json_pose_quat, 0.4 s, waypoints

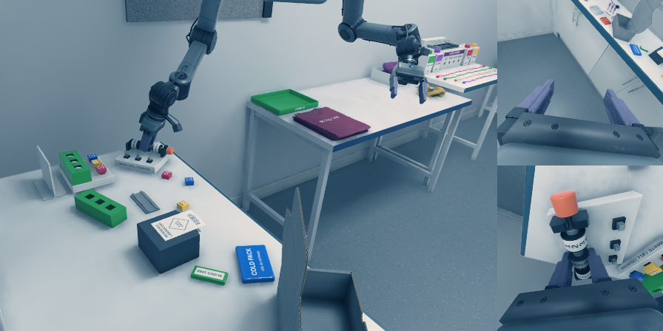R 193 -523 980, -16 -29 -94, 88 -48 0, 32. L 347 367 1207, 73 -28 -63, -28 -95 10, 94. Base. Camera 1454 -532 1613, -83 26 -49, 25 96 8
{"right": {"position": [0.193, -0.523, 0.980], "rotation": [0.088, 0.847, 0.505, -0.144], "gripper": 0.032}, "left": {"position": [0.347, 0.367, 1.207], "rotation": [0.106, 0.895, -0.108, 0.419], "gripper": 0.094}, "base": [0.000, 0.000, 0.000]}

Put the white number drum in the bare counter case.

{"right": {"position": [0.193, -0.523, 0.979], "rotation": [0.087, 0.846, 0.505, -0.148], "gripper": 0.045}}
